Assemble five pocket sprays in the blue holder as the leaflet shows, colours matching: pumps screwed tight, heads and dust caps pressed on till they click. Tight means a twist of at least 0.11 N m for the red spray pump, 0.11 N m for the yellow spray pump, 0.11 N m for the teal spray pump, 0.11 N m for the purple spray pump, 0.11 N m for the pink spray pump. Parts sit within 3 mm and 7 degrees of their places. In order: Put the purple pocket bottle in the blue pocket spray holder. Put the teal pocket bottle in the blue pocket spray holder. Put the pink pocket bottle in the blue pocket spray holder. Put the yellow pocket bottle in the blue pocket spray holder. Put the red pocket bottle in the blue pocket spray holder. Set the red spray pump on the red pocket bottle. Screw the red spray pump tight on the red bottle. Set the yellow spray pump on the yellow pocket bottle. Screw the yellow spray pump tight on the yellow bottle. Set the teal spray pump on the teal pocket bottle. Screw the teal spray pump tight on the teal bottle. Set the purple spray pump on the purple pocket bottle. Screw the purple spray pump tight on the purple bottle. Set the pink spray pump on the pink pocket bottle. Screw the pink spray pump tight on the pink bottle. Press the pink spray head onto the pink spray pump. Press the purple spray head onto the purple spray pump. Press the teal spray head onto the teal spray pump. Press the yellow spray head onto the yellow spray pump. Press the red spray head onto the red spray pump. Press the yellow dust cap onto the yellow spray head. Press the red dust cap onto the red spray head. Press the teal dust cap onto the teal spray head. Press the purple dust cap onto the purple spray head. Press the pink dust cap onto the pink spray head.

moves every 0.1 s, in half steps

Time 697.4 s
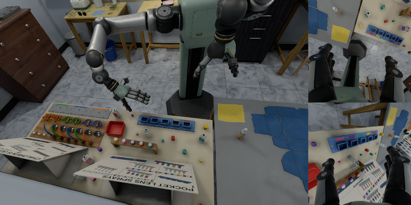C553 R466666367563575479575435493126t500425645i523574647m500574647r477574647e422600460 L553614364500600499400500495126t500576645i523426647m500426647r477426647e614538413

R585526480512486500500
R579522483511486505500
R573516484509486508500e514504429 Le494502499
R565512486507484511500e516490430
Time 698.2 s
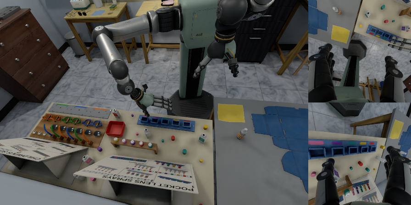C553 R491672361550586501586450501126t500425645i523574647m500574647r477574647e428599431 L553614364500600499400500495126t500576645i523426647m500426647r477426647e613538413

R516492493502490523500e522460453
R507490493501492524500e525458457
R500488493501494524500e526454462
R493484493500496523500e526452469
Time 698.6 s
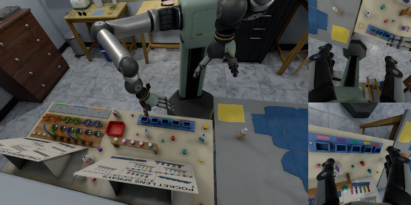C553 R491670359534594505594465506126t500425645i523574647m500574647r477574647e433590422 L553614364500600499400500495126t500576645i523426647m500426647r477426647e613538413

R488482493500498523500e526452474
R484480492497498524500e525452478
R481480493497498524500e523456482
R478480493498500522500e524458484
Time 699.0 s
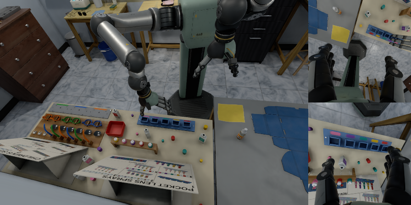C553 R487666357518598503598482507126t500425645i523574647m500574647r477574647e438580418 L553614364500600499400500495126t500576645i523426647m500426647r477426647e613538413

R477478495497502520500e521462489
R477478495497502517500e519468493
R480480497498502515500e516472493
R482482498499502513500e516476493
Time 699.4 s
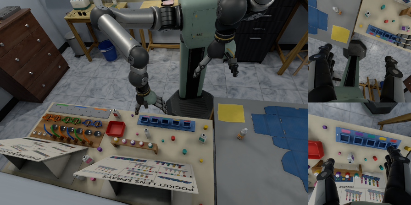C553 R481662355506600501600494506126t500425645i523574647m500574647r477574647e442573417 L553614364500600499400500495126t500576645i523426647m500426647r477426647e613538413

R485484498498500511500e515478495
R488488500497500508500e511482497
R493490500499502506500
R497492501
